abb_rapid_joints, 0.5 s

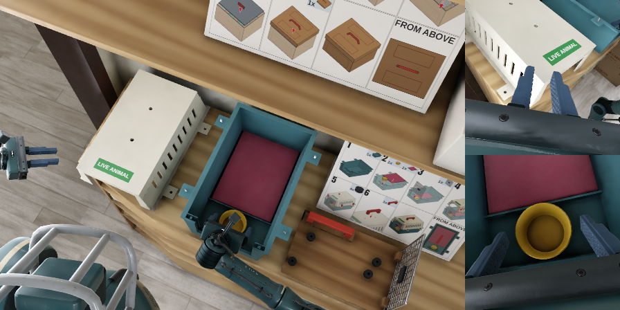R joints 48 43 -77 130 17 -90 -101, 424 -132 923, 64 0 -77, 0 -100 1, 98. L joints -7 36 48 114 -82 96 -48, 367 394 1062, 58 -67 -46, -76 -65 0, 24. Torso joints 444. Base. Camera 85 -285 2248, 38 17 -91, 40 -92 0
T_ROB_R: MoveAbsJ [48.1,42.9,-76.7,130.1,17.5,-89.7,-100.8], vmax, fine, tool0;
T_ROB_R: g_MoveTo 98.5;
T_ROB_L: MoveAbsJ [-7.5,36.2,47.9,113.6,-82.1,95.7,-47.9], vmax, fine, tool0;
T_ROB_L: g_MoveTo 23.8;
Set_torso [444.4];
Set_base [0.0,0.0,0.0];

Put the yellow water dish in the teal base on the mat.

T_ROB_R: MoveAbsJ [56.4,42.5,-70.4,131.4,24.7,-93.6,-104.6], vmax, fine, tool0;
Set_base [-0.2,0.2,0.0];
